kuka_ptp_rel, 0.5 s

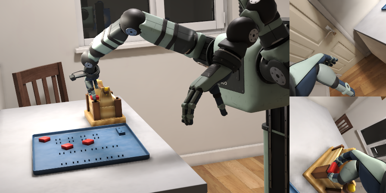R joints 119 7 -57 88 -6 -31 64, 392 -617 131, -17 -3 -99, -15 -99 5, 27, tips 13 18 104, 19 57 105, 5 58 105, -8 36 47. L joints 156 -13 -59 121 -56 -13 -14, 437 352 266, 0 0 -100, -100 0 0, 81, tips 13 10 103, 18 -89 104, 3 -89 105, -11 -90 102. Torso joints 683. Base. Camera 974 1257 554, -39 -90 -22, -91 41 -7

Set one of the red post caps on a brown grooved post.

R: PTP_REL {A1 -0.65, A2 0.38, A3 0.41, A4 0.09, A5 0.20, A6 0.79, A7 0.27}
R: GRIP(12.5)
